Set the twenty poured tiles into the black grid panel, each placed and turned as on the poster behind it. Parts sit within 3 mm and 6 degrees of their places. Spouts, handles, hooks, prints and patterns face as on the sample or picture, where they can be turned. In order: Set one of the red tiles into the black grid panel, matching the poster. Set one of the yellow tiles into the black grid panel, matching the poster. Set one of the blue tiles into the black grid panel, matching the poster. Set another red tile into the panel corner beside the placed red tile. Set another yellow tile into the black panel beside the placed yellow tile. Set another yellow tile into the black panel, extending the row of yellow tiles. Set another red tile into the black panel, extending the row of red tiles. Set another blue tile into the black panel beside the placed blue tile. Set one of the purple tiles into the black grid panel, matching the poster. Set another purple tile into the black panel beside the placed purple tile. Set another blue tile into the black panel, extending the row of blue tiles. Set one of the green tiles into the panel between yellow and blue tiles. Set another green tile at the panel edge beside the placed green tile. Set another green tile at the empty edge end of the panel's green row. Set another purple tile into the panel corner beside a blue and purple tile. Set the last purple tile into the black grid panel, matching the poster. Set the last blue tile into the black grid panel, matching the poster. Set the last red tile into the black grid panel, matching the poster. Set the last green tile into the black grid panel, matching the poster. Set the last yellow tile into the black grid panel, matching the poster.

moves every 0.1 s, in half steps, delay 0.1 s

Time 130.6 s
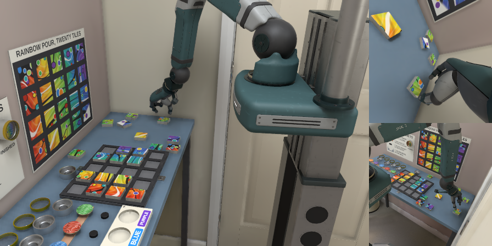C525 R479640573517589542405503531030t516516624i515578625m506543574e513505527

hold
hold
R501502498500500500500
hold
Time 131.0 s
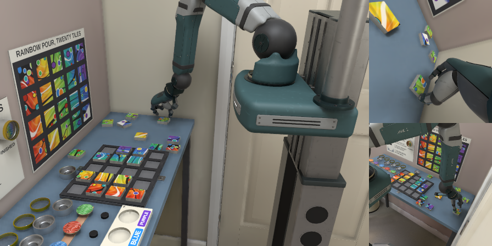C525 R479643574515590542406500534030t516516624i515578625m506543574e513509529

R500502500t500498500i500502500
R500512500
R500524500
R500526500
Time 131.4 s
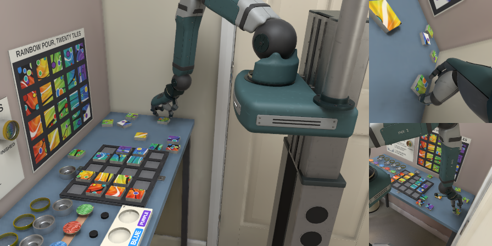C525 R479645574515590542406500534032t516514624i515580625m506543574e513510529

R498520499
R500512500
hold
R500500500
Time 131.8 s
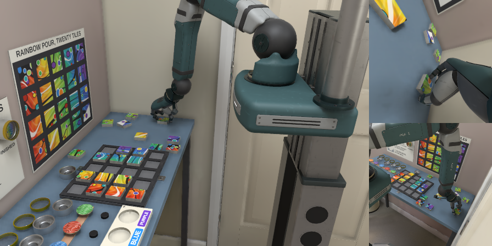C525 R479649574515590542406500534032t516514624i515580625m506543574e512514531

hold
Rt500505500i500495500
hold
Rt500505500i500495500
Rt500504500i500495500
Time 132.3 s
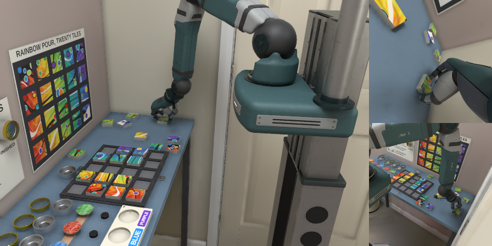C525 R479649574515590542406500534027t516518624i515576625m506543574e512514531

Rt499501500i500498500
Rt500505499i501494499m500500498
Rt500510499i501491499m500500497
Rm500500497
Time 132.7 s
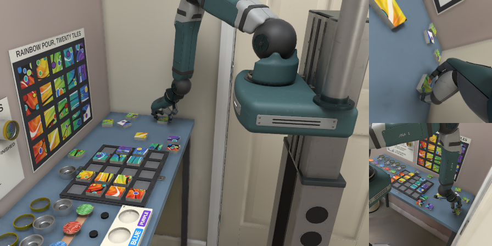C525 R479649574515590542406500534026t515518624i516575625m506543574e512514531

R500500500497502501500t501511498i501490498m500500497
R499498502490512505500i501489498m500500497
R501498504480522508500m500500497
R502498507472536513500m500500497
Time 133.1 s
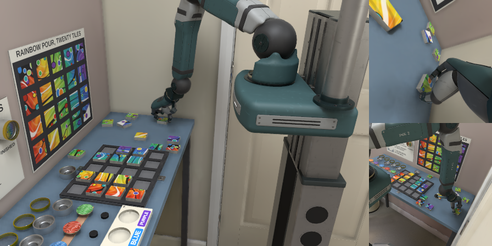C525 R479649574515593534409500542025t516519624i516574625m506543569e512513531

R501498509467546520500
R504498508468552523500m500500497
R504498506470552525500
R504500506473552526500m500500497
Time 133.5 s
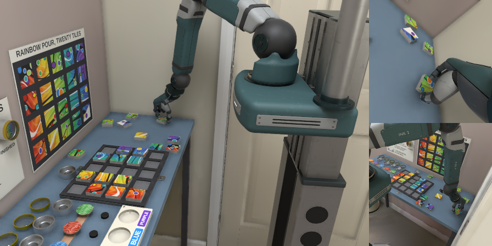C525 R479649575508599509427500569025t516519624i516574625m506544566e514512532

R507502505476552530500
R508502503480552531500
R508502503484550532500m500501498
R508502501489544530500
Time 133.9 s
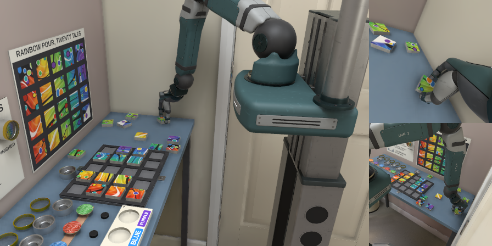C525 R479649575486599494459500591025t516519624i516574625m506544564e516512533

R506498500493532525500
R502484501497518514500
R501466498499504504500
R495454490501490492500
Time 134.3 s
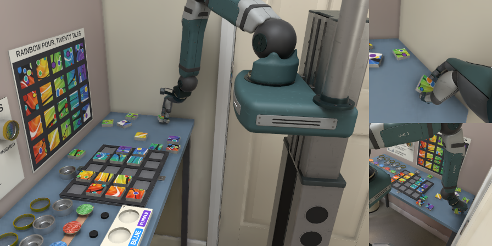C525 R480646575470595493478500598025t516519624i516574625m506545563e517513534

R488448474501476481500
R477452458500458470500
R470460442501442462500
R467468433500432458500
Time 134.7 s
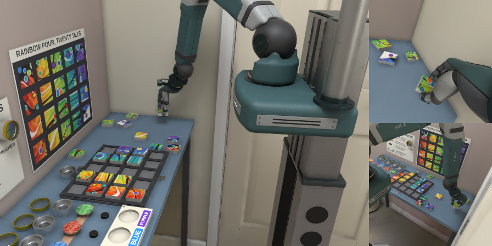C525 R477636568488599489457505590025t516519624i516574625m506545563e517501528

R468476431500428458500
R468482431500426460500
R466486428498426463500
R467490426498424465500
